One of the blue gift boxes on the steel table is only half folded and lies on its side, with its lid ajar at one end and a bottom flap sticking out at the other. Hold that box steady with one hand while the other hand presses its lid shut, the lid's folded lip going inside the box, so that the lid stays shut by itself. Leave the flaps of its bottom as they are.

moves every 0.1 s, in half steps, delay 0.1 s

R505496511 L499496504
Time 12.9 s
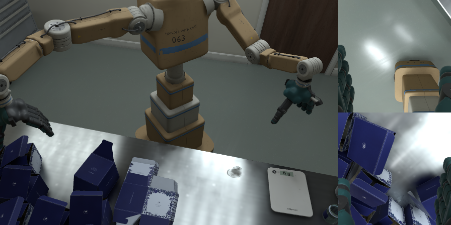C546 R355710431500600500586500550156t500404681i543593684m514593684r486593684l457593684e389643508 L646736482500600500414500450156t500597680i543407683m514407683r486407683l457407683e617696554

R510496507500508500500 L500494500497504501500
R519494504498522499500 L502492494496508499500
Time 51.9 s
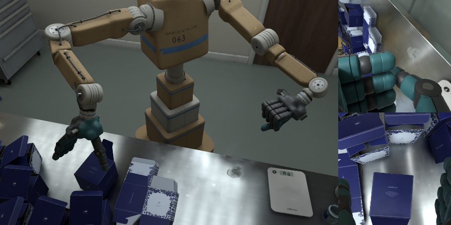C546 R417720410480589459407497538156t500403680i543593683m514593683r486593683l457593683e389647508 L609728453424559472556581517000t500500681i543491645m514491645r486491645l457491645e617674542

Li500499500
Li500499500
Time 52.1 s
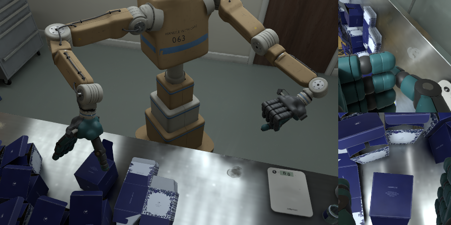C546 R417720410480589459407497538156t500403680i543593683m514593683r486593683l457593683e389647508 L609728453424559472556581517000t500500681i543491645m514491645r486491645l457491645e617674542

Li500499500
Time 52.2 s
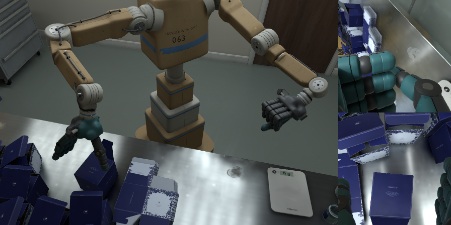C546 R417720410480589459407497538156t500403680i543593683m514593683r486593683l457593683e389647508 L609728453424559472556581517000t500500681i543491645m514491645r486491645l457491645e617674542

Li500499500
Li500499500
Li500499500
Li500499500
Li500499500
Li500499500
Li500499500
Li500499500
Li500499500
Li500499500
Li500499500
Li500499500
Li500499500
Li500499500
Li500499500
Li500499500
Li500499500
Li500499500
Li500499500
Li500499500
Li500499500
Li500499500
Li500499500
Li500499500
Li500499500
Li500499500
Li500499500
Li500499500
Li500499500
Li500499500
Li500499500
Li500499500
Li500499500
Li500499500
Li500499500
Li500499500
Li500499500
Li500499500
Li500499500
Li500499500
Li500499500
Li500499500
Li500499500
Li500499500
Li500499500
Li500499500
Li500499500
Li500499500
Li500499500
Li500499500
Li500499500
Li500499500
Li500499500
Li500499500
Li500499500
Li500499500
Li500499500
Li500499500
Li500499500
Li500499500
Li500499500
Li500499500
Li500499500
Li500499500
Li500499500
Li500499500
Li500499500
Li500499500
Li500499500
Li500499500
Li500499500
Li500499500
Li500499500
Li500499500
Li500499500
Li500499500
Li500499500
Li500499500
Li500499500
Li500499500
Li500499500
Li500499500
Li500499500
Li500499500
Li500499500
Li500499500
Li500499500
Li500499500
Li500499500
Li500499500
Li500499500
Li500499500
Li500499500
Li500499500
Li500499500
Li500499500
Li500499500
Li500499500
Li500499500
Li500499500
Li500499500
Li500499500
Li500499500
Li500499500
Li500499500
Li500499500
Li500499500
Li500499500
Li500499500
Li500499500
Li500499500
Li500499500
Li500499500
Li500499500
Li500499500
Li500499500
Li500499500
Li500499500
Li500499500
Li500499500
Li500499500
Li500499500
Li500499500
Li500499500
Li500499500
Li500499500
Li500499500
Li500499500
Li500499500
Li500499500
Li500499500
Li500499500
Li500499500
Li500499500
Li500499500
Li500499500
Li500499500
Li500499500
Li500499500
Li500499500
Li500499500
Li500499500
Li500499500
Li500499500
Li500499500
done
